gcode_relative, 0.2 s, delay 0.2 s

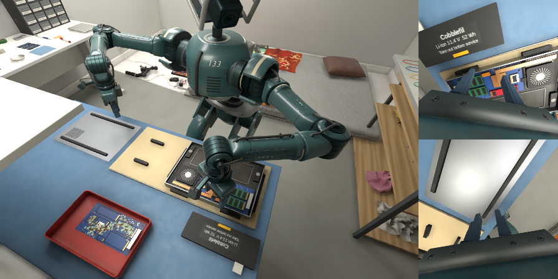R 401 -237 91, 1 0 -100, -51 -86 -1, 30. L 439 311 66, 0 0 -100, -25 -97 0, 59. Base. Camera 688 481 637, -54 -42 -73, -62 78 0

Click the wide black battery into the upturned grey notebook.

T2 G91 G1 X15.6 Y16.0 Z0.0 A-0.1 B0.2 C-13.3 S87.6
